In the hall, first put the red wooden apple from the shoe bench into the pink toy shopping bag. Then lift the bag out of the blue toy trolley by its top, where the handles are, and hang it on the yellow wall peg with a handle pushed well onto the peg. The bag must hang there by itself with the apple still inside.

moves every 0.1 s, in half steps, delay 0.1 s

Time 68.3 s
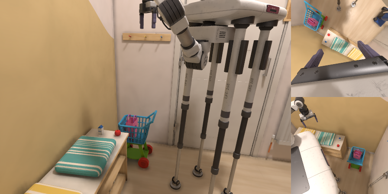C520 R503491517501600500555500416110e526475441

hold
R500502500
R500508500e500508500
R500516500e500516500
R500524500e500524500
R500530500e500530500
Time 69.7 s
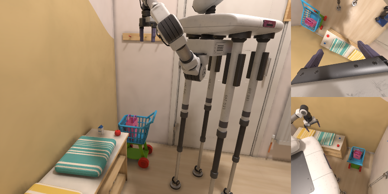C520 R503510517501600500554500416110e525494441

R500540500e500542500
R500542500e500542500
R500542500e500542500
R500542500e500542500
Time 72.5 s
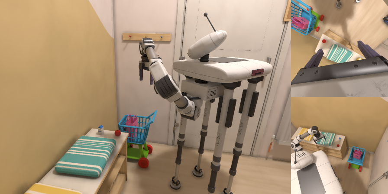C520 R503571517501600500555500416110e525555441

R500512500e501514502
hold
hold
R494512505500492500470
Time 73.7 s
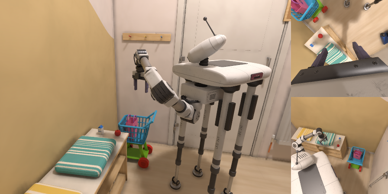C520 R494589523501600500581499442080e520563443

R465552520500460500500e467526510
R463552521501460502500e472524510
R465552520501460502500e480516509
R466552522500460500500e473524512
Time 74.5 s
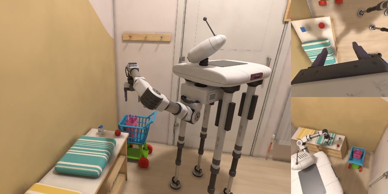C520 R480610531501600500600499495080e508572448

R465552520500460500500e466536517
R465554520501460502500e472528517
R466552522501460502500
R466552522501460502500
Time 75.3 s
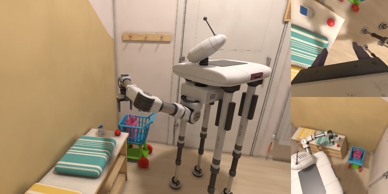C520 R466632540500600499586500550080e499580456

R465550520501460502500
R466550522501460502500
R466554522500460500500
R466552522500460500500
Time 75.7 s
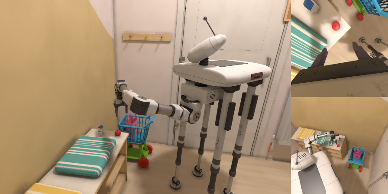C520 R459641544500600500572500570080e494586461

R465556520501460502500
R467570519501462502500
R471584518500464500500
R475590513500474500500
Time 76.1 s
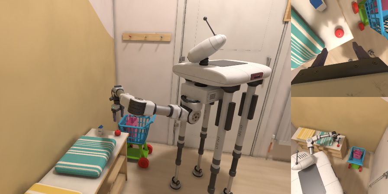C520 R452655548500600500546500589080e490591466

R484588509501484502500
R493572503501492502500
R496552502
R498530501
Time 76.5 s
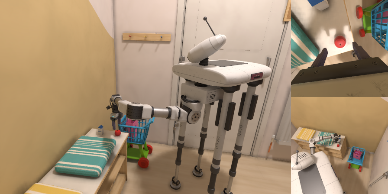C520 R448673550500600499533500594080e487600470

R500514500
R500504500
hold
R500500500500498500500
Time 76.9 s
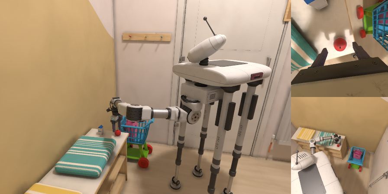C520 R448677551500600500533500594080e487602470

hold
hold
R502516499
R502532499
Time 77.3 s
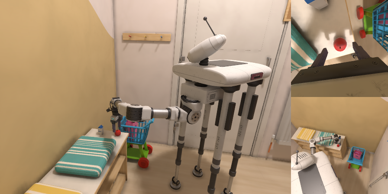C520 R448677551500600500532500595080e487602470

R504548500
R504550500502500499500
R506544499
R502530499
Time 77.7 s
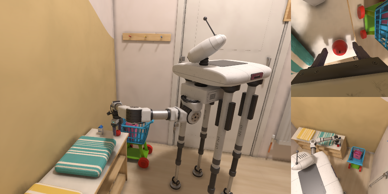C520 R449685551500600500532500595080e486606470

R503516501
hold
hold
hold
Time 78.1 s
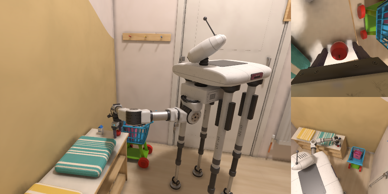C520 R449689551500600500532499595080e486608470

R500500500500500500460
R500500500500500500460
R500500500500500500460
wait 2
R500500500500500500469
hold
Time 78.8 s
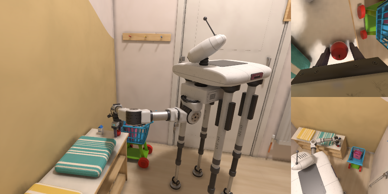C520 R449689551500600500532499595054e486608470

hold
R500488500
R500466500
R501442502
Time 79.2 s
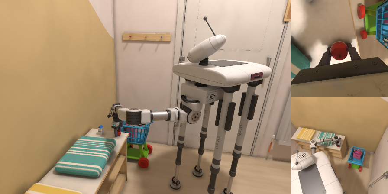C520 R449689551500600500532499595050e486608470

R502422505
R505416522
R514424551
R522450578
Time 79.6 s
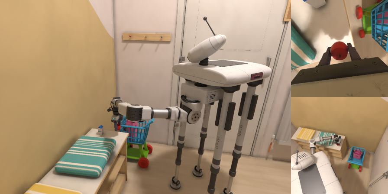C520 R450674552500600501532499595048e487600470

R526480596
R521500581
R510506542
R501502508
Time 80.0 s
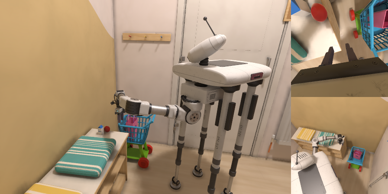C520 R454668569500600500532500595038e484598484

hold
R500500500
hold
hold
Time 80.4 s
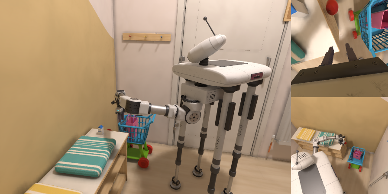C520 R454668570500600500532500595038e484598485

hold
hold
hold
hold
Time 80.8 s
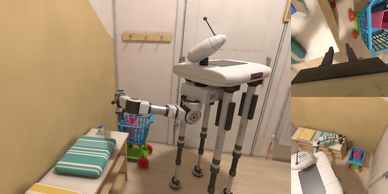C520 R454668570500600500532500595038e484598485

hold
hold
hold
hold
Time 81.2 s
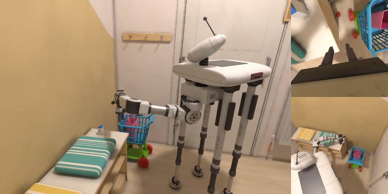C520 R454668570500600500532500595038e484598485

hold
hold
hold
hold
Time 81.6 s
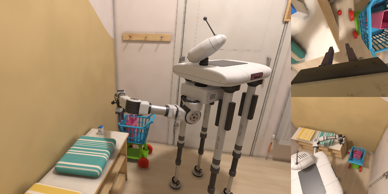C520 R454668570500600500532500595038e484598485

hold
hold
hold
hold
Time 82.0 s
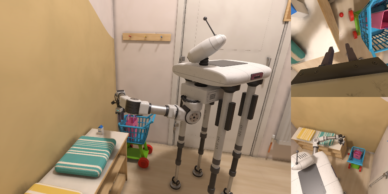C520 R454668570500600500532500595038e484598485

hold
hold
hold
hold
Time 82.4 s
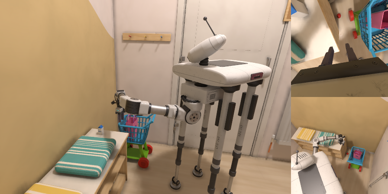C520 R454668570500600500532500595038e484598485

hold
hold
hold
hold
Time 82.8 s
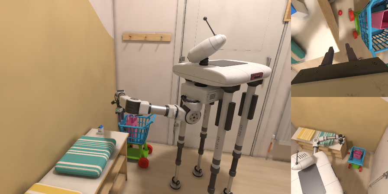C520 R454668570500600500532500595038e484598485

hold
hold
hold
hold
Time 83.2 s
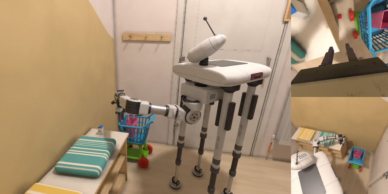C520 R454668570500600500532500595038e484598485

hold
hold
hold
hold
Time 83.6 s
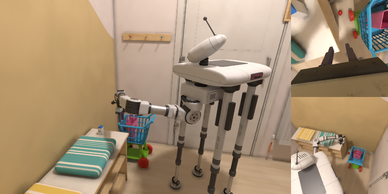C520 R454668570500600500532500595038e484598485

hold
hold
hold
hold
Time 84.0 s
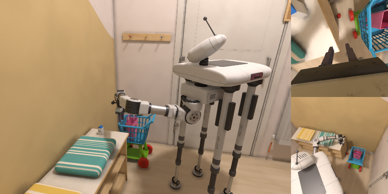C520 R454668570500600500532500595038e484598485

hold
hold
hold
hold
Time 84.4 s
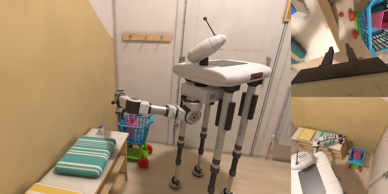C520 R454668570500600500532500595038e484598485

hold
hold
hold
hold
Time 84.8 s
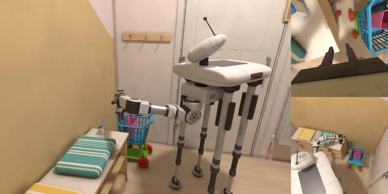C520 R454668570500600500532500595038e484598485

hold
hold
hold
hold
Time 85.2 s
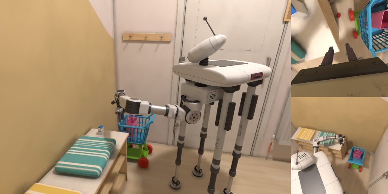C520 R454668570500600500532500595038e484598485

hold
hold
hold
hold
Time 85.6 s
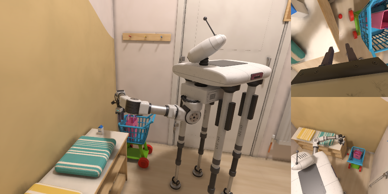C520 R454668570500600500532500595038e484598485

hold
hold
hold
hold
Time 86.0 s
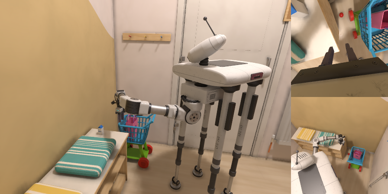C520 R454668570500600500532500595038e484598485

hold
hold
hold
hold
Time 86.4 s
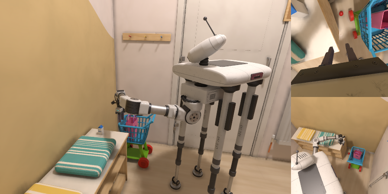C520 R454668570500600500532500595038e484598485

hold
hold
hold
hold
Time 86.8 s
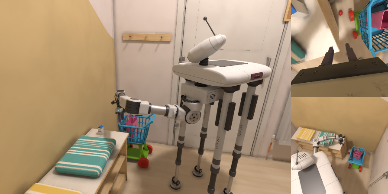C520 R454668570500600500532500595038e484598485

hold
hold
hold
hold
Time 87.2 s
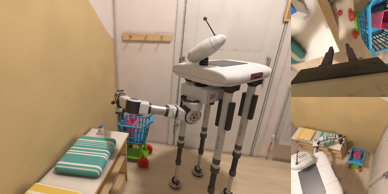C520 R454668570500600500532500595038e484598485

R510506502501498506538
R518514505504498514500
R527520507505496522500
R533524509507494525500
R542526512509496529500
